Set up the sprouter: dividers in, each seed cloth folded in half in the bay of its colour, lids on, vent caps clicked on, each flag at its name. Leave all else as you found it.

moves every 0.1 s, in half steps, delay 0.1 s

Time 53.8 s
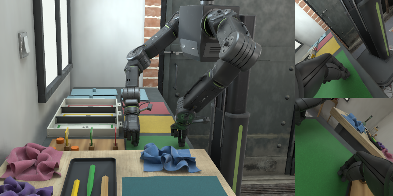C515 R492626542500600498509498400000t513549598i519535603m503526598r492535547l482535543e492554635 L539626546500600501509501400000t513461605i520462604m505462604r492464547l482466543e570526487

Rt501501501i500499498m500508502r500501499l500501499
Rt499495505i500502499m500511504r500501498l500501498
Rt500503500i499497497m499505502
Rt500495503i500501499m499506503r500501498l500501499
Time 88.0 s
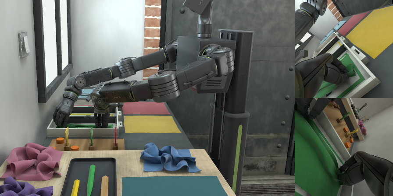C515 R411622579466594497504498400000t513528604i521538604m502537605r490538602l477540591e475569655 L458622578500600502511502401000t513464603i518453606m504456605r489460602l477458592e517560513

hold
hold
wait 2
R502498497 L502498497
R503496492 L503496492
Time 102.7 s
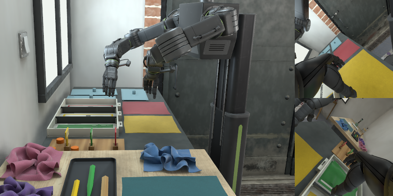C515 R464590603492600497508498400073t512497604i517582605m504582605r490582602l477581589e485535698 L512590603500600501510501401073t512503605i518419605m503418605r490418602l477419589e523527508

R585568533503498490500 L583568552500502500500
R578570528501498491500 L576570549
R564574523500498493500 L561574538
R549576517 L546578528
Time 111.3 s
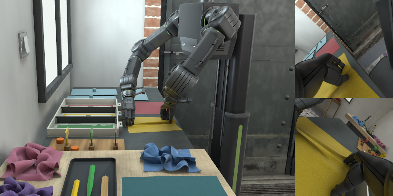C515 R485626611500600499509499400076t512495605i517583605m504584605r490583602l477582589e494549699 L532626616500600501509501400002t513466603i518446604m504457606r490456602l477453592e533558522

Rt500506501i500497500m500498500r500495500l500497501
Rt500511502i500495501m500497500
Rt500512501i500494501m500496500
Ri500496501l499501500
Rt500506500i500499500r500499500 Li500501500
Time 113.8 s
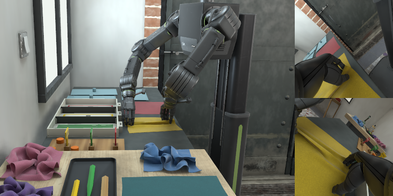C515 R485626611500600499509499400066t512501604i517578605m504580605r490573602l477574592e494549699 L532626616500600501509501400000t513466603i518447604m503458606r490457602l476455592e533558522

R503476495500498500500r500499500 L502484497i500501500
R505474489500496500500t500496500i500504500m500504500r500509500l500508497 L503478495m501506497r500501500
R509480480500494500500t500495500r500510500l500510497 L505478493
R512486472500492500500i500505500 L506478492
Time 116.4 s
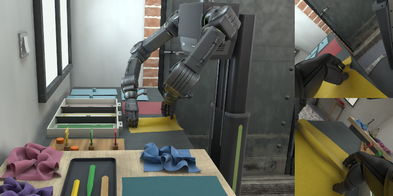C515 R489626606500600499516499401058t513505604i517574605m504575605r490574602l477576591e493551695 L533620614500600501509501400000t515462602i518448604m504459606r490458602l476455592e533555519

Rt500505500i500495500m500495500r500495500l500495500
Rt500505500i500495500m500495500r500495500l500496500
Rt500505500i501495500m500495500r500495500l500496500
Rt500505500i501495500m500495500r500495500l500496500
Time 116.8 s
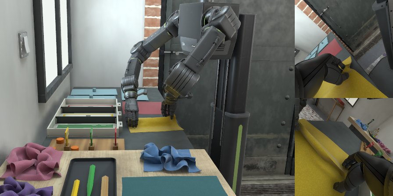C515 R489626606500600499516499401049t513508604i517568605m504570605r490568602l477569592e493551695 L533620614500600501509501400000t515462602i518448604m504459606r490458602l476455592e533555519

Rt500505500i500495500m500495500r500495500l500496500
Rt500505500i500495500m500495500r500495500l500496500
Rt500505500i500495500m500495500r500495500l500496500
Rt500505500i500495500m500495500r500495500l500496500
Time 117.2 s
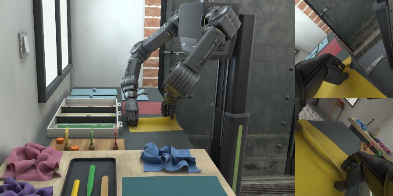C515 R489626606500600499516499401040t513510605i518562605m504565605r490561602l477564592e493551695 L533620614500600501509501400000t515462602i518448604m504459606r490458602l476455592e533555519

Rt500505500i500495500m500495500r500496500l500496500
Rt500506500i500495500m500495500r500496500l500495500
Ri500495500m500495500r500496500l500495500
Rt500506500i500495500m500494500r500496500l500495500
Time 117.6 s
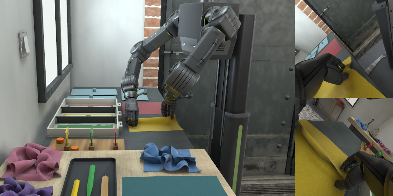C515 R489626606500600499516499401032t513513605i518555605m504560606r490556602l477559592e493551695 L533620614500600501509501400000t515462602i518448604m504459606r490458602l476455592e533555519

Rt500507500i500495500m500494500r500496500l500495500
Rt500507500i500495500m500494500r500496500l500495500
Rt500508500i500495500m500494500r500496500l500494500
Rt500509499i500495500m500494499r500496500l500494500
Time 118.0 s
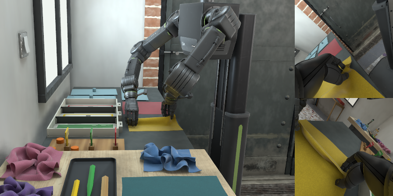C515 R489626606500600499516499401023t512516605i518549605m504554606r490551602l477553592e493551695 L533620614500600501509501400000t515462602i518448604m504459606r490458602l476455592e533555519

Rt500510499i500494500m500493499r500496500l500494500
Rt500509499i500494499m500494499r500495500l500494500
Rt500504499i500494499m500495500r500495500l501494500
Ri500494498m500495500r500495500l501494500
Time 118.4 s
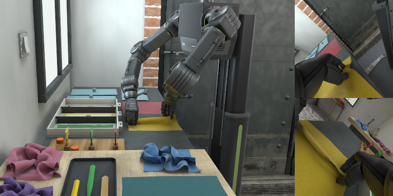C515 R489626606500600499516499401012t512521605i518543605m504546605r490546602l476545592e493551695 L533620614500600501509501400000t515462602i518448604m504459606r490458602l476455592e533555519

Rm500495500r500495500
Rm500495500r500495500
Rm500495500
Rt501505499i500502501m500499499
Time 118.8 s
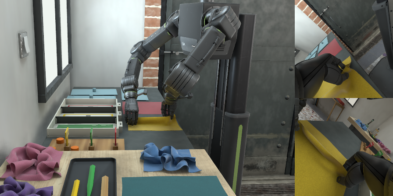C515 R489626605500600499516499401005t512523604i518538604m504542606r490540602l477540592e493551695 L533620614500600501509501400000t515462602i518448604m504459606r490458602l476455592e533555519

Rt501510498i499499500m500498498
Rt501513497i499497499m500498498
hold
Rt501509498i500495498m500497499
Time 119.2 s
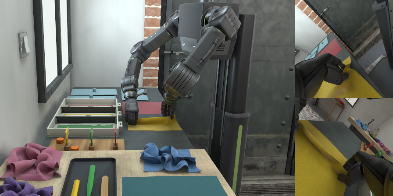C515 R489626606501600499516499401000t513528603i517540605m503541605r490539602l477540592e493551695 L533620614500600501509501400000t515462602i518448604m504459606r490458602l476455592e533555519

hold
Rt501509498i499494498
Rt500510497
Ri499493497m501496498
hold
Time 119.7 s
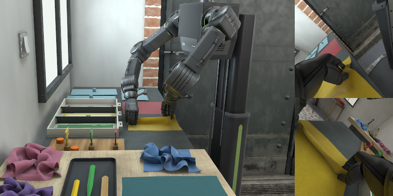C515 R489626606500600499516499401000t513529604i517540605m503541605r490539602l477540592e493551695 L533620614500600501509501400000t515462602i518448604m504459606r490458602l476455592e533555519

hold
Rt500511497m500495499
Rt501513496i499493497m500495498 Lt499493498i500501500m500506497
R502494501t501515496i498492497 L503494500t499492497i500502500m500507497
R502490501t501516495m500494498 L503490500i500502499l501501500
R502482501 L501484498t499492497i500503499r500501500
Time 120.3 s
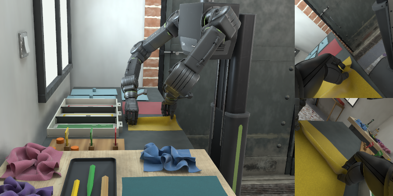C515 R489626606500600499516499401000t513529604i517539605m504540606r490539602l477540592e493551695 L533620614500600501509501400000t515461602i518448604m503460606r490458602l476455592e533555519

R502474501497502500500i500490496m501494497e493486507 L501480498
R502470501 L501478498502498501500l500501500
R502468501 L502476497
R502468501 L502474497i499504499
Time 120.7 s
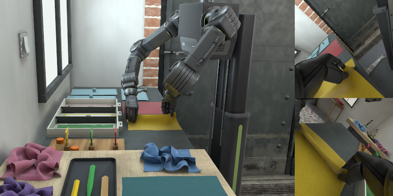C515 R489622606500600498515498401000t513529604i516540605m504539606r490539602l477540592e493549697 L533616614500600501510501400000t515460602i518448604m503460606r490458602l477457592e532554518

R502468501 L502472497e492484494
R502466501500502500500 L501472498e489484495
R502464501 L501470498501498498500e489484495
R500458503 L502464501
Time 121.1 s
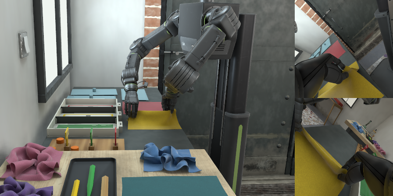C515 R489616606500600498514498401000t513529604i516540605m504539606r490539602l477540592e492547698 L533612613500600501510502400000t515461602i517448604m503460606r490459602l477457592e532552517

R500454503 L500458500
R499452504 L502456501500500497500
R499452504500502500500 L500456500501500496500
R499452504 L499456502501500496500
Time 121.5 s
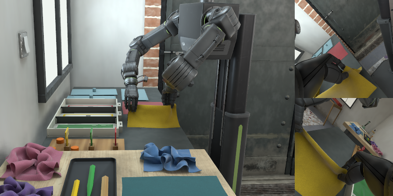C515 R488609607500600498514498401000t513529604i516540605m504539606r490539602l477540592e491544700 L533605613501600502511502401000t515461602i517448604m503460606r490459602l477457592e530550516

R498452503 L499454502501500496500
R496452502 L497454500
R493452503500502500500 L493454503501500496500
R485452504500502503500 L486456502
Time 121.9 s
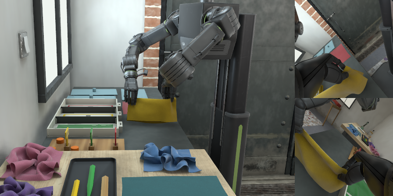C515 R487601607500600498513498401000t513529604i516540605m504539606r490539602l477540592e491541703 L532597614503600502511502401000t515461602i517448604m503460606r490459602l477457592e527546516

R478456507501502506500 L478458504
R468458507500502507500 L468460504
R462462505499502509500 L460464504
R457468506499502509500 L455468505
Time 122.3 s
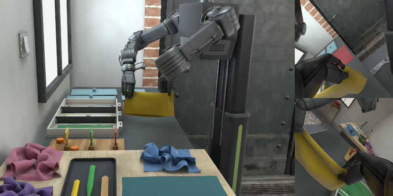C515 R483593608497600498512498401000t513529604i516540605m504539606r490539602l477540592e490537704 L528591614505600502511502401000t515461602i517448604m503460606r490459602l477457592e523541516

R450472504499502509500 L450472504
R445478505499502509500 L444476502500500503500e474456506
R441484504499502509500 L440482502499500504500e475460507
R436490504500502510500 L436490501500500507500
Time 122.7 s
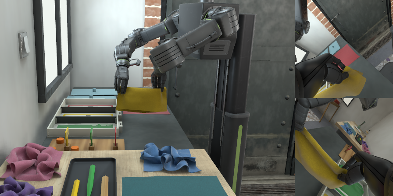C515 R474589609492600497511498401000t513529604i516540605m504539606r490539602l477540592e488534705 L519586615504600502511502401000t515461602i517448604m503460606r490459602l477457592e519535517

R433496501500502510500 L433496501500500507500
R431498500499500509500 L431498500500500507500
R431500500499500509500 L430500499499500509500
R428502501499502509500 L431500500499500509500
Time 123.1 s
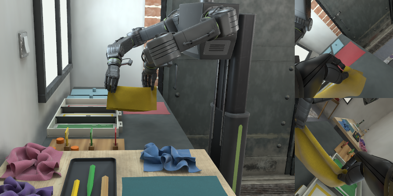C515 R462588610487599496510498401000t513529604i516540605m504539606r490539602l477540592e487533703 L507585615501600502511502401000t515461602i517448604m503460606r490459602l477457592e516530518

R428502501500502507500 L430502502499500509500
R430502502500502507500 L430502499500500507500
R431500500500502507500e484496474 L430502499500500507500
R431502500499502509500e484496474 L430500499499500509500
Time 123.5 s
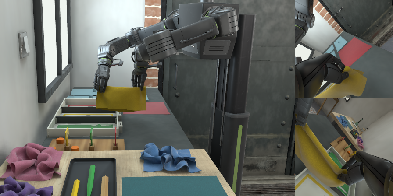C515 R450589610484599496510498401000t513529604i517540605m504539606r490539602l477540592e485533700 L494586615497600501510502401000t515461602i517448604m503460606r490459602l477457592e513527520

R430502499500502510500 L430500499500500510500
R430502499500500510500 L431500500500498510500
R428500501500502510500 L431500500
R431500500499502509500 L431500500500500507500
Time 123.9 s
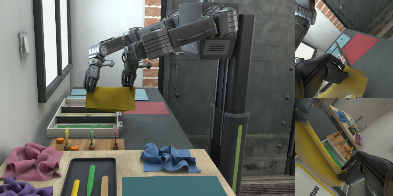C515 R437589610479598496509498400000t513529604i517540605m504539606r490539602l477540592e482532696 L482586615492600501510502401000t515461602i517448604m503460606r490459602l477457592e511526523

R431502500499502509500 L431500500499500509500e484494526
R433502501500502507500 L432502499499500509500e484494526
R436502501500502507500 L436502501499500509500
R441500500500502507500 L441502500500500507500
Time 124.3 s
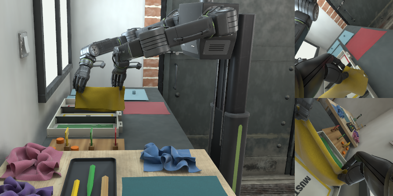C515 R425590610475597496508498400000t513529604i517540605m504539606r490539602l477540592e480533690 L470587615488599500510502401000t515461602i517448604m503460606r490459602l477457592e508525527

R447500499500500507500 L447500499500500507500
R456500500500500507500 L455500498
R463500501 L461498499501498506500
R468498500501502506500 L470500501499498504500
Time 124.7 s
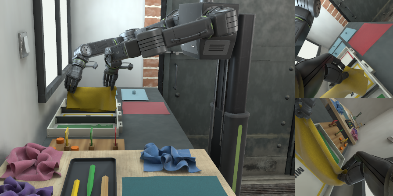C515 R416590610472596496508498400000t513529604i517540605m504539606r490539602l477540592e478534684 L460587615485599500510502401000t515461602i517448604m503460606r490459602l477457592e506526531

R477498498 L476500500499500504500
R481498499499502504500 L481500499499500504500
R486498500 L486498500
R491498499500500503500
